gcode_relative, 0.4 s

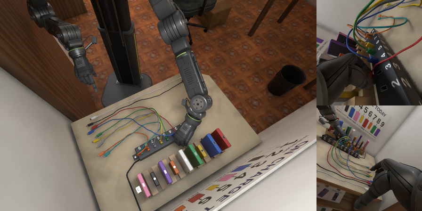R 407 81 142, 18 24 -96, 88 39 26, 60, tips 13 -11 103, 13 88 104, 5 36 63, -9 33 56, -18 33 50. L 576 483 35, 24 16 -96, -78 62 -10, 5, tips 12 -27 105, 13 -53 105, 5 -37 62, -8 -34 55, -18 -33 50. Base. Camera 763 405 759, -42 -6 -90, -16 99 1

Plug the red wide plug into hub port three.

T1 G91 G1 X0.0 Y0.0 Z0.0 A0.0 B0.0 C0.0 S60.3
T2 G91 G1 X-0.5 Y0.1 Z9.8 A0.0 B0.0 C0.0 S0.0
T2 M100 (thumb) 0.2 -4.5 -1.6
T2 M100 (index) 0.5 3.2 -1.0
T2 M100 (middle) 0.0 -0.1 -2.7
T2 M100 (ring) 0.0 0.0 -2.5
T2 M100 (little) 0.6 -0.5 -2.6
